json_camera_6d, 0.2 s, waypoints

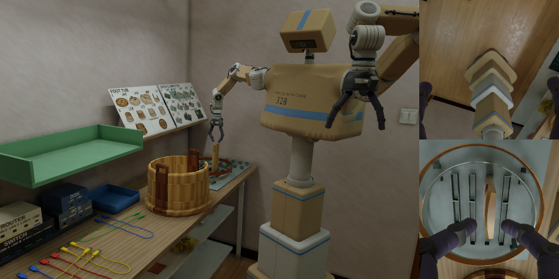R 43 4 2030, -2 97 24, 87 13 -47, 27, tips 0 -22 146, 0 21 147. L 416 -43 873, -2 97 24, -100 -3 4, 126, tips 0 75 146, 0 -74 147. Base. Camera 716, 2 -97 -24
{"right": {"position": [0.043, 0.004, 2.030], "rotation": [0.485, -0.196, 0.852, 0.874, 0.134, -0.467], "gripper": 0.027, "thumb": [0.000, -0.022, 0.146], "index": [0.000, 0.021, 0.147]}, "left": {"position": [0.416, -0.043, 0.873], "rotation": [-0.047, 0.234, -0.971, -0.999, -0.033, 0.040], "gripper": 0.126, "thumb": [0.000, 0.075, 0.146], "index": [0.000, -0.074, 0.147]}, "base": [0.000, 0.000, 0.000]}

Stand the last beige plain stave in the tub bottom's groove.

{"right": {"position": [0.043, 0.012, 2.031], "rotation": [0.485, -0.196, 0.852, 0.874, 0.135, -0.466], "gripper": 0.027, "thumb": [0.000, -0.022, 0.146], "index": [0.000, 0.021, 0.147]}, "left": {"position": [0.416, -0.043, 0.873], "rotation": [-0.047, 0.235, -0.971, -0.999, -0.033, 0.041], "gripper": 0.126, "thumb": [0.000, 0.075, 0.146], "index": [0.000, -0.074, 0.147]}, "base": [0.000, 0.000, 0.000]}
